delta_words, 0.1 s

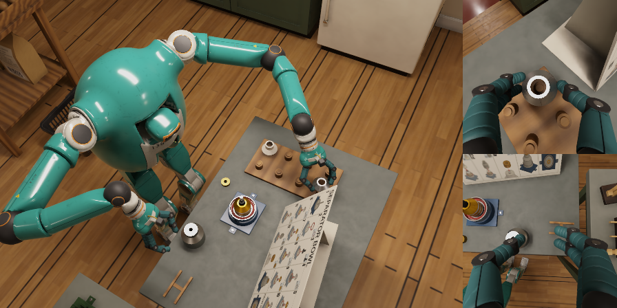R -275 1197 477, 44 87 -21, -43 0 -90, 46, tips 0 -32 145, 12 31 146, -12 31 147. L 217 1311 707, 29 82 -49, -92 10 -37, 52, tips 0 36 145, 12 -30 146, -12 -36 146. Base. Camera 1397, -6 84 54, 100 7 0

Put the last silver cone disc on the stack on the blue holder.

R right 0 open 1t500501501i500500500m500500500 L left 34 up 32 away 1 tipaway 0 close 15t500498500i500500500m500504499
